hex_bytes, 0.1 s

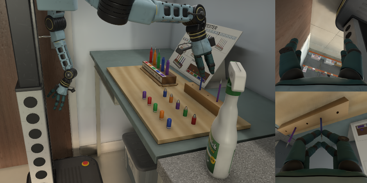R 280 278 863, 37 93 -1, 3 0 100, 1, tips 19 -7 131, 19 10 132, -19 6 131, -19 -6 131. L -499 680 1343, -51 86 -8, 55 25 -79, 112, tips 19 66 131, 19 -66 131, -19 -66 131, -19 66 131. Base. Camera 1323, 2 40 92, 100 -5 0

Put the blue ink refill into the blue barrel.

800800800800800800FEE800800800800800800800800800800800800800800800800800800000800800800800800800800800800800800800800800800
